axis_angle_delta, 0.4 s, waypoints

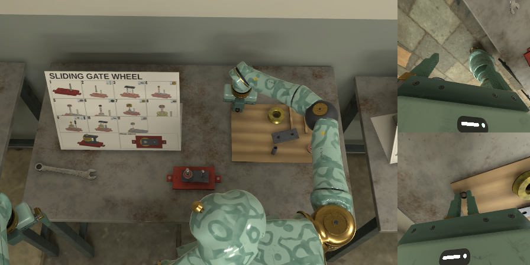R 620 -229 870, 1 0 -100, -43 -90 -1, 14. L 319 485 1141, 0 0 -100, 23 -97 0, 110. Base. Camera -62 150 2222, 42 -14 -90, -33 -95 0

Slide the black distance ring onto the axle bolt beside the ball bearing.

right position: -1.1 1.4 7.3; rotation: 0.05 0.09 0.99 3.8; gripper: 0.0
left position: 0.0 0.0 0.0
base: 0.0 0.0 0.0
